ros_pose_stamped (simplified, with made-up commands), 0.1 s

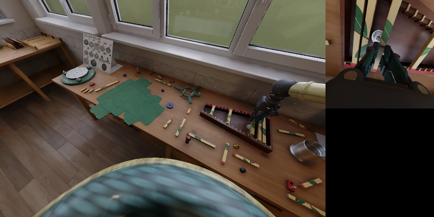R 684 -421 810, -1 0 -100, 25 97 0, 16. Base. Head 15 49. Camera 125 19 1392, 63 17 -76, 26 -97 0
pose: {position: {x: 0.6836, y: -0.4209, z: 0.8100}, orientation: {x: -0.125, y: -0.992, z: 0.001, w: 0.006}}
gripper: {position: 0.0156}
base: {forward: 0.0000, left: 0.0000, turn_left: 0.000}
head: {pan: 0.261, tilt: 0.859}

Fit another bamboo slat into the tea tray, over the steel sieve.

pose: {position: {x: 0.6828, y: -0.4217, z: 0.8075}, orientation: {x: -0.125, y: -0.992, z: 0.001, w: 0.006}}
gripper: {position: 0.0097}
